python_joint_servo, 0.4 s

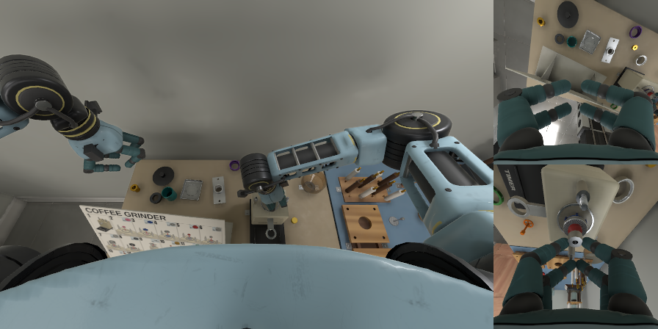R joints 71 22 -108 116 -116 98 -89, 304 -99 950, 5 -36 -93, 99 16 -1, 16, tips 18 -16 131, 19 16 131, -19 7 128, -19 -7 128. L joints 120 87 -117 137 -87 91 -21, 333 299 1127, 0 0 -100, 34 -94 0, 11, tips 19 14 109, 19 -13 109, -19 -13 109, -19 13 109. Torso joints 843. Base. Head 0 62. Camera 117 1 1524, 47 0 -88, 0 -100 0
right.servo_j([1.248, 0.379, -1.883, 2.024, -2.030, 1.711, -1.552])
right.gripper.move(0.016)
right.move_thumb(0.018, -0.016, 0.131)
right.move_index(0.019, 0.016, 0.131)
right.move_middle(-0.019, 0.007, 0.128)
right.move_ring(-0.019, -0.007, 0.128)
left.servo_j([2.098, 1.523, -2.041, 2.384, -1.515, 1.594, -0.370])
left.gripper.move(0.011)
left.move_thumb(0.019, 0.014, 0.109)
left.move_index(0.019, -0.013, 0.109)
left.move_middle(-0.019, -0.013, 0.109)
left.move_ring(-0.019, 0.013, 0.109)
torso.move(0.843)
base.move(0.000, 0.000, 0.000)
head.move(-0.001, 1.080)

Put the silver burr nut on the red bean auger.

right.servo_j([1.125, 0.508, -1.685, 1.943, -1.811, 1.643, -0.724])
right.gripper.move(0.000)
right.move_thumb(0.018, -0.005, 0.127)
right.move_index(0.019, -0.001, 0.124)
right.move_middle(-0.019, 0.000, 0.125)
right.move_ring(-0.019, -0.001, 0.125)
left.servo_j([2.100, 1.524, -2.039, 2.383, -1.512, 1.597, -0.372])
left.move_index(0.019, -0.014, 0.109)
torso.move(0.842)
head.move(-0.003, 1.080)
